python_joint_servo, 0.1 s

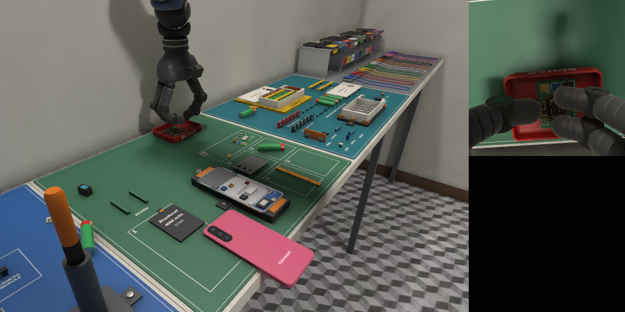R joints 117 -3 -133 54 -70 47 36, 981 32 39, 0 -1 -100, -32 95 -1, 10, tips 0 -17 158, 15 16 160, -15 16 160. Torso joints 461. Base. Camera 246 231 349, 79 -38 -49, -43 -90 1
arm.servo_j([2.041, -0.053, -2.316, 0.939, -1.221, 0.812, 0.633])
arm.gripper.move(0.010)
arm.move_thumb(0.000, -0.017, 0.158)
arm.move_index(0.015, 0.016, 0.160)
arm.move_middle(-0.015, 0.016, 0.160)
torso.move(0.461)
base.move(0.000, 0.000, 0.000)

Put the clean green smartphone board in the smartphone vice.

arm.servo_j([2.043, 0.060, -2.192, 1.073, -1.286, 0.682, 0.927])
base.move(0.000, 0.000, 0.001)
